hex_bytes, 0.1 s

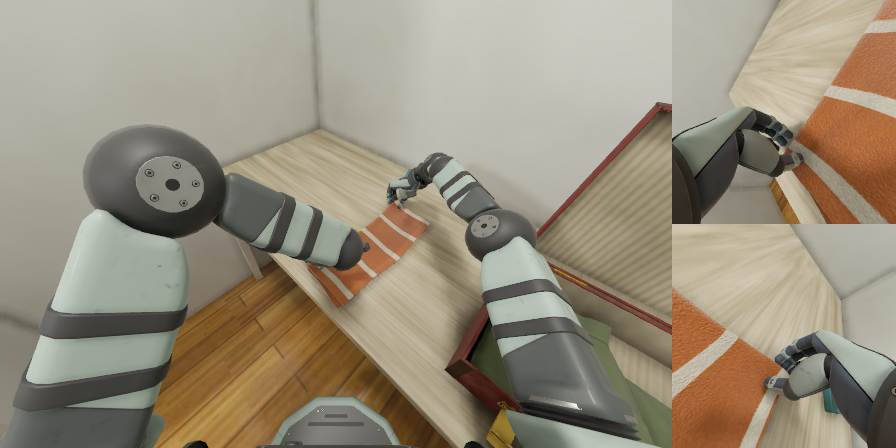R 201 499 580, 2 100 -5, -59 5 81, 22, tips 13 22 104, 18 57 106, 3 57 105, -11 57 103. L -50 498 343, -1 100 0, 49 1 -87, 23, tips 13 -22 104, 17 -58 106, 4 -56 105, -12 -57 103. Base. Head 0 46. Camera 526, 0 72 69, 100 0 0

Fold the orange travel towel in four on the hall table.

8048117FD7F080580496C8058148038077E580A7FE7F08058008008007FD7F58008008008009757FF7E58007FA8167FD8008008007FF7E2805800800800800800
